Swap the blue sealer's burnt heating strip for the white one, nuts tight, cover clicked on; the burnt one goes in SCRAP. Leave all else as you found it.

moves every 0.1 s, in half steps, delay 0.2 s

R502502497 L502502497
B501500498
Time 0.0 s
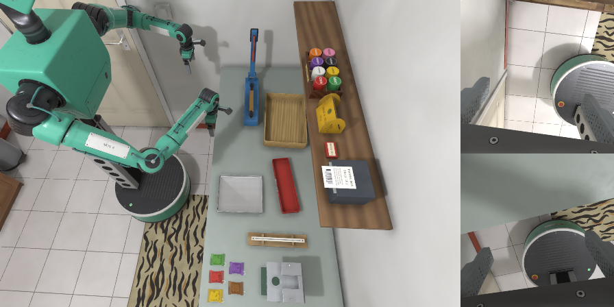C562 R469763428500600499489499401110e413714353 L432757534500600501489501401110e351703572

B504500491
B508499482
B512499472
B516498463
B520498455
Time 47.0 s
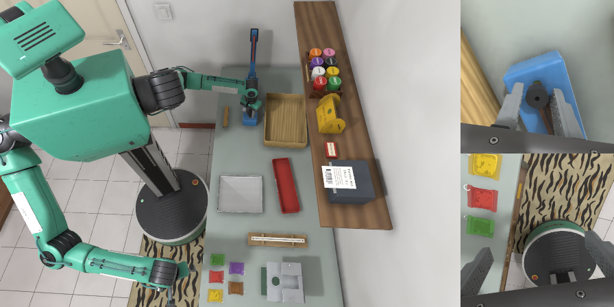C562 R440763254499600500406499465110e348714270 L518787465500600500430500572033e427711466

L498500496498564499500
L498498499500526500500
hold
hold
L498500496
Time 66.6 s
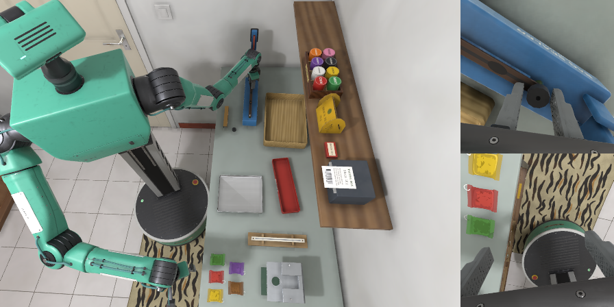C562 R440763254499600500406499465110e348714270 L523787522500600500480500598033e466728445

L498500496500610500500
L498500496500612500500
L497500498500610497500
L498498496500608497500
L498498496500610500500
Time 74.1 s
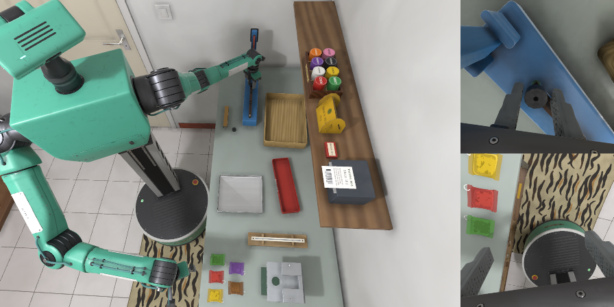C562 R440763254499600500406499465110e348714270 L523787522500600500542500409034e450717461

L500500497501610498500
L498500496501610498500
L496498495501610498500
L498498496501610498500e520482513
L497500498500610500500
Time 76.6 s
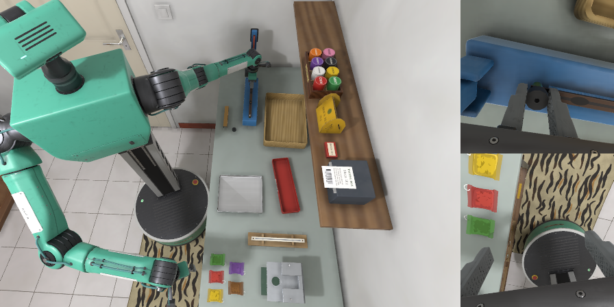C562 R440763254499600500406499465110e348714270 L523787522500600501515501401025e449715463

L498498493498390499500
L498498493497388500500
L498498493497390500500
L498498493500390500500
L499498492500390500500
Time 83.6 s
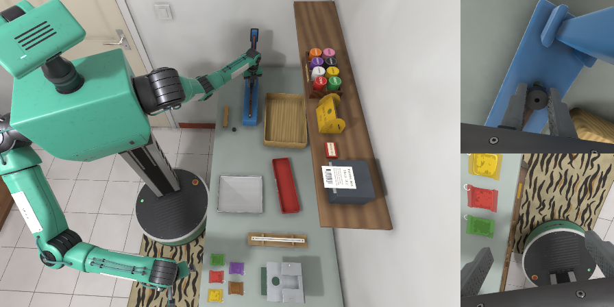C562 R440763254499600500406499465110e348714270 L522787522500600500592500539025e456724453

L502498494498390499500
L502498494498390499500
L502498494498390499500
L502498494498390499500
L504498495498398499510
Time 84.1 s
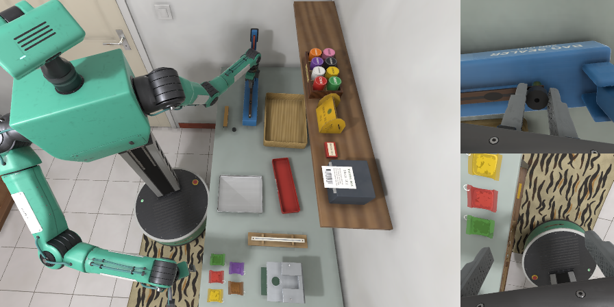C562 R440763254499600500406499465110e348714270 L522787522500600500516500599025e463727447

L504498495498434499508
hold
L497498498500496500500
L497498498500506500500
L497498498500544500500
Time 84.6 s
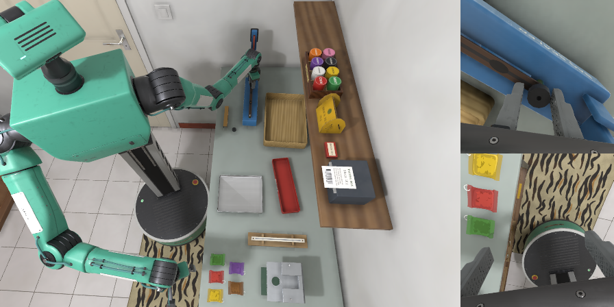C562 R440763254499600500406499465110e348714270 L523787522500600500467500595033e467728444

L498500496500586500500
L497500498501606498500e493480530
L498498496501610498500
L498498496501610498500
L498498496500610500500
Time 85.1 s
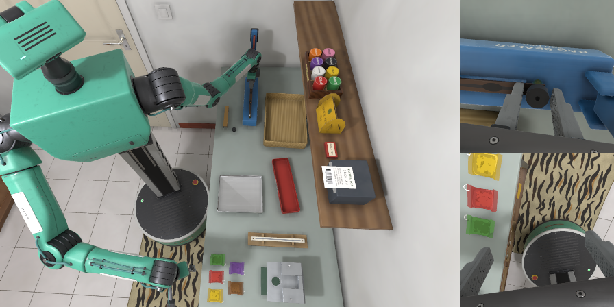C562 R440763254499600500406499465110e348714270 L523787522500600500537500593033e462727448

L498500496500610500500
L497500498500608500500
L497500498501608498500
L500498497500610497500
L498498496498610499500
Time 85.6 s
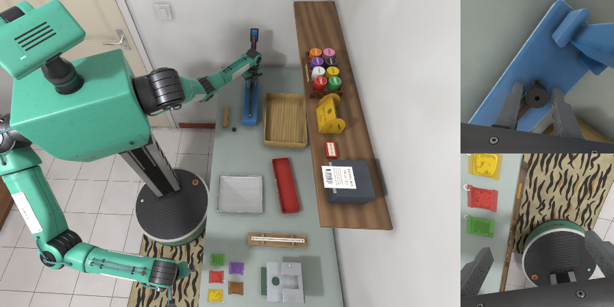C562 R440763254499600500406499465110e348714270 L523787522499600500598501519033e455723455

L498498496500610500500
L498500496501608498500
L498498496501602498500
L498498496500564500500e519484512
L498498496500524500500
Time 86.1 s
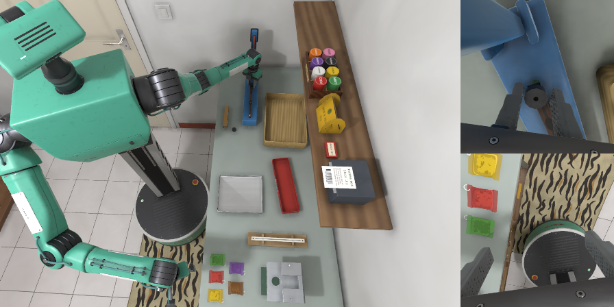C562 R440763254499600500406499465110e348714270 L523787522500600500570500429033e451718461

hold
L498500496500500500467
hold
hold
hold
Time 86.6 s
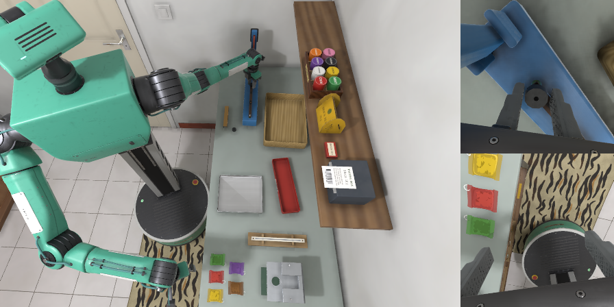C562 R440763254499600500406499465110e348714270 L523787522500600500562500422023e451718461

L501498496500492500500
L501498496500456500500
L501498496500416500500
L501498496500394500500
L501498496500390500500
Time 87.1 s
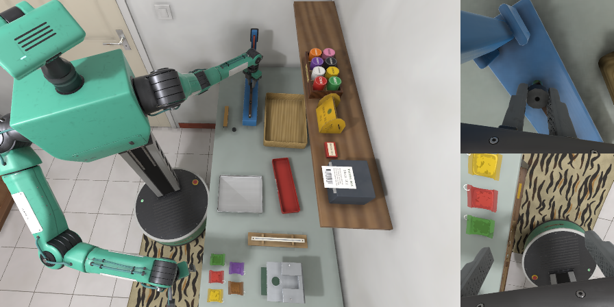C562 R440763254499600500406499465110e348714270 L523787522499600500583501444023e452719459

L501498496500390500500
L501498496500390500500
L501498496500390500500
L501498496500388500500e546502482
L501498496500388500500
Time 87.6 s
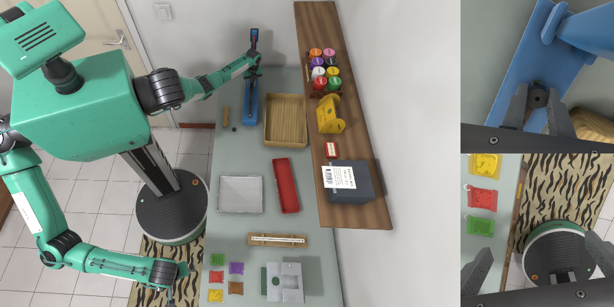C562 R440763254499600500406499465110e348714270 L523787522500600500592500538023e456724454

L501498496500392500500
L501498496498390499500
L500498497498390499500
L498496496500390500500
L498496496502400501500
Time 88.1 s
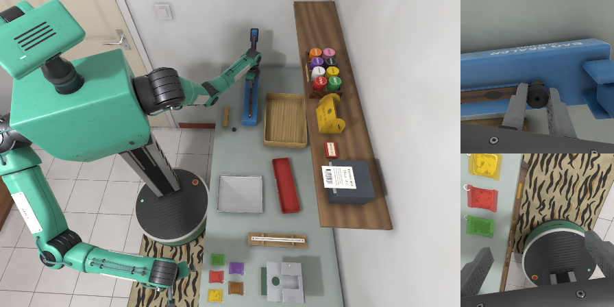C562 R440763254499600500406499465110e348714270 L523787522500600499517501599023e463727447

L500494497500436500500
L498492496500474500500
hold
hold
hold
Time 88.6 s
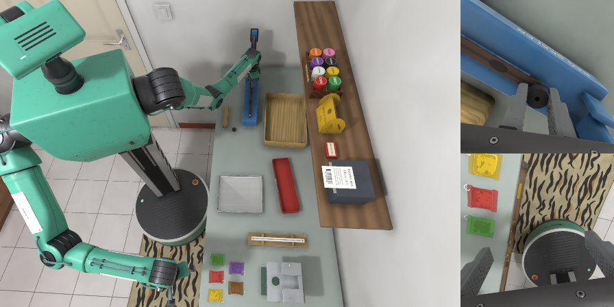C562 R440763254499600500406499465110e348714270 L523786522500600500469500595023e466728444

L487484490500510500500
L471472478500524500500
L437476457500550500500
L408492440500576500500
L400516434500588500500
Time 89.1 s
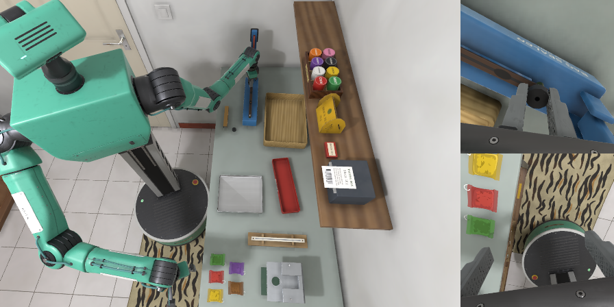C562 R440763254499600500406499465110e348714270 L517782518500600500487500599023e459732441

L409536441498588499500
L437566457497592500500
L465588476499596502500
L486592489500582500500
L494584495501560498500
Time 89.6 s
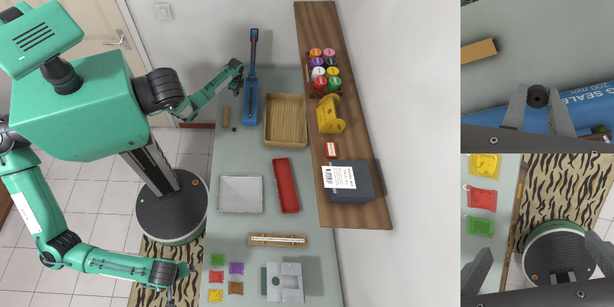C562 R440763254499600500406499465110e348714270 L498794506499600500564501577023e434738436

L495558496501532498500
L498532496
L498512496500502500500
L498504496
hold
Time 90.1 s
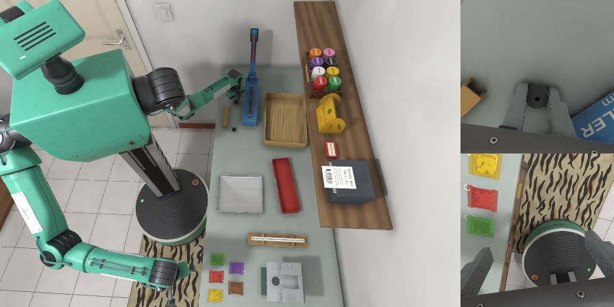C562 R440763254499600500406499465110e348714270 L497807505500600500584500555023e432737437

hold
L500502497500500500515
hold
hold
hold
L498490496
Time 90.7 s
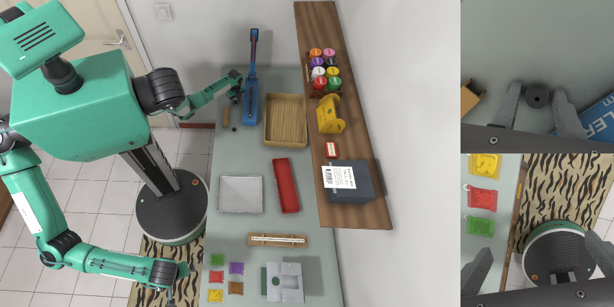C562 R440763254499600500406499465110e348714270 L497807505500600500584500555038e432737437

L498470496
L500446497
L501424496
L506412489500504500500
L515410481500512500500
L532428461500528500500
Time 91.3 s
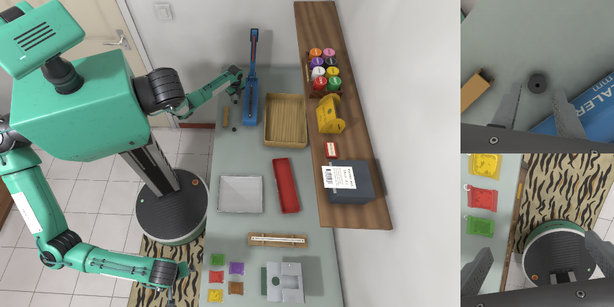C562 R440763254499600500406499465110e348714270 L497795505500600500584500555038e429736438

L555458434500550500500
L572484416500562500500
L574496413500564500500
L563498425498556499500e539500505
L546500442498544499500
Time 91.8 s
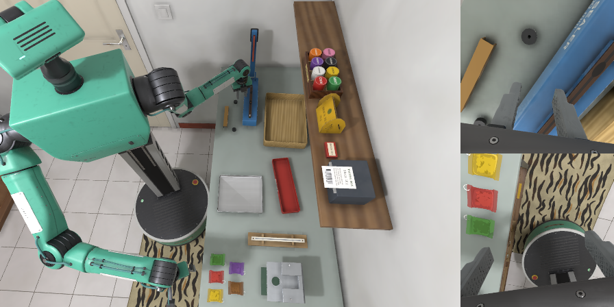C562 R440763254499600500406499465110e349714270 L510782490500600501598500520038e431736440

L528500463498526499500
L511500483500510500500
L500500493500502500500
hold
hold
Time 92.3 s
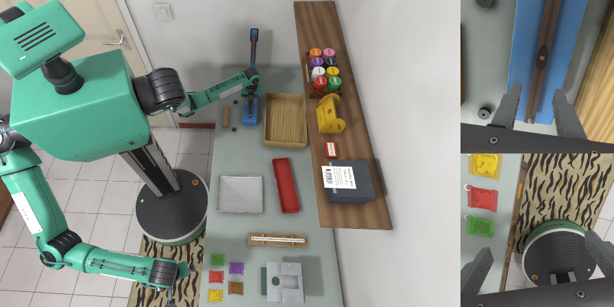C562 R440763254499600500406499465110e348714270 L519782480500600500600500492038e434736440

hold
hold
L500502500
hold
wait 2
L497516498
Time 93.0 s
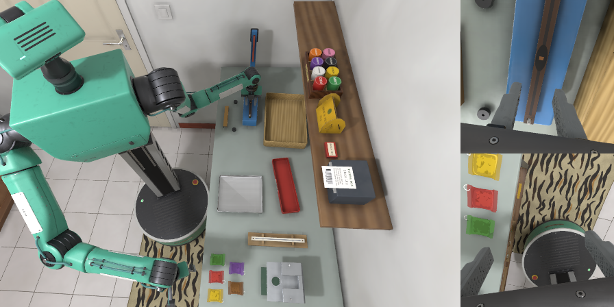C562 R440763254499600500406499465110e348714270 L519782481500600500600500492038e434736440

L495534496
L496540495
L500532497
L498518499
hold
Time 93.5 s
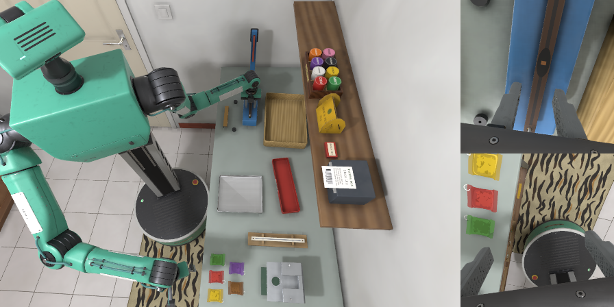C562 R440763254499600500406499465110e348714270 L519789480500600500600500492038e434737438

hold
L500500497500500500473
hold
hold
hold
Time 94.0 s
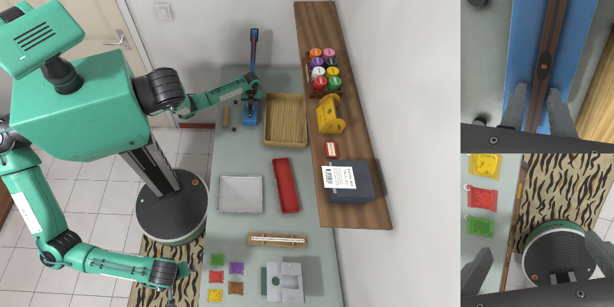C562 R440763254499600500406499465110e348714270 L519790481500600500600500492015e434737438

L498498496
L498490496
L500478497
L498470499
L498468499
L498480499
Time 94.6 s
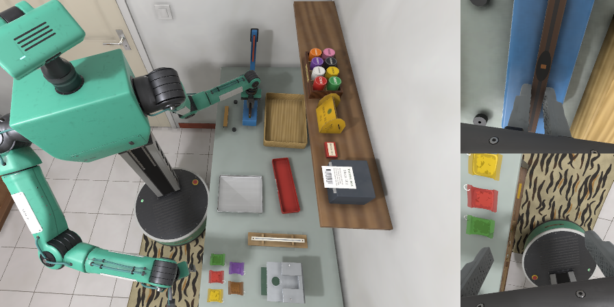C562 R440763254499600500406499465110e348714270 L519786480500600500600500492015e434737439

hold
hold
L505494476500498500500
L512490451
L525492418500498500500
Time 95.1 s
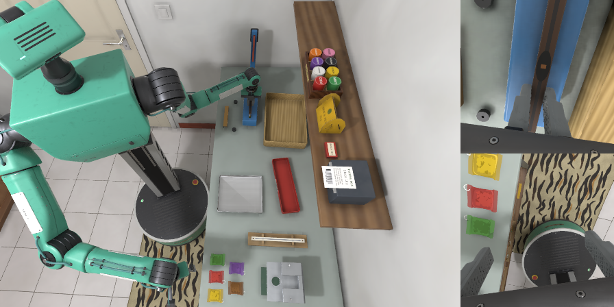C562 R440763254499600500406499465110e348714270 L520783479500600499600500493015e434737439

L533496394500496500500
L538498381500494500500
L538500378
L539500376500496500500
L539500376500496500500
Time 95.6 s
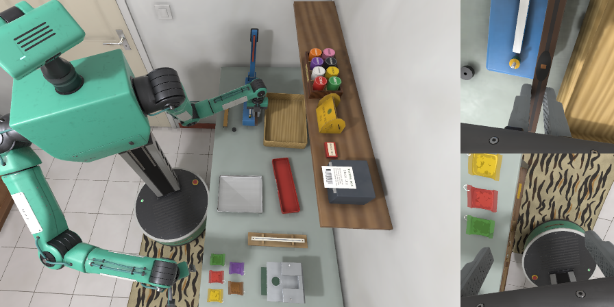C562 R440763254499600500406499465110e348714270 L528782453500600500600500496015e439743427

L539500376500496500500
L541500378500494500500
L538500378500494500500
L539500376500496500500e547508445
L538500378498496499500e547506448
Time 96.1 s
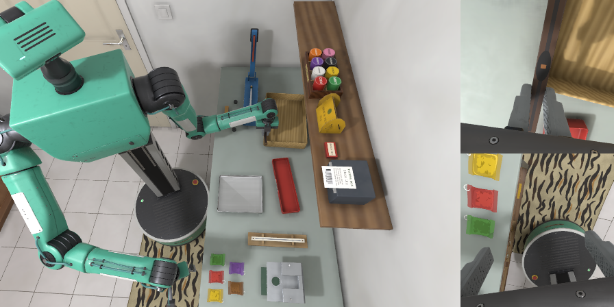C562 R440763254499600500406499465110e348714270 L539782421499600500600501501015e448748410

L539500379498496499500
L539500376500496500500
L539500376500496500500
L539500376500496500500
L539500376500494500500e551488436
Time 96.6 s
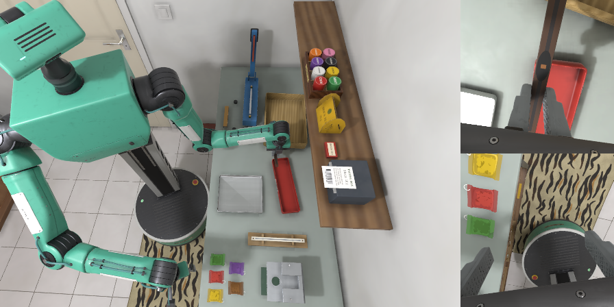C562 R440763254499600500406499465110e348714270 L550782389499600500600501505015e459749393

L538502378
L537508380498496499500
L536526387498496499500
L531546403500496497500
L520556435
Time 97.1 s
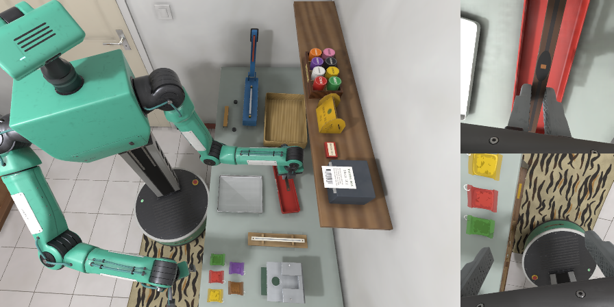C562 R440763254499600500406499465110e348714270 L560784358499600500600501509015e470745375

L507554468500498500500
L502534491
L500514497
hold
hold
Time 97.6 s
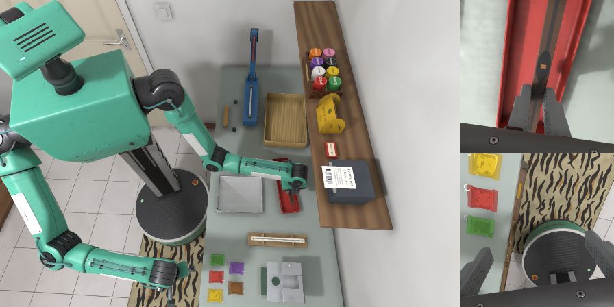C562 R440763254499600500406499465110e348714270 L563794349500600500599500511015e472744369

L494520498501502498500
L490540500
L491552498
L494550498e510500513
L497540498
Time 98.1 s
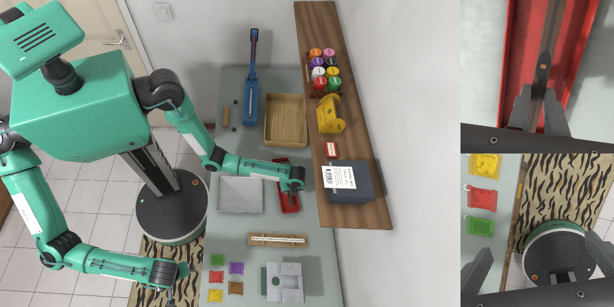C562 R440763254499600500406499465110e348714270 L562801349500600500600500510015e471744370

L498526499
L500512497
hold
hold
hold
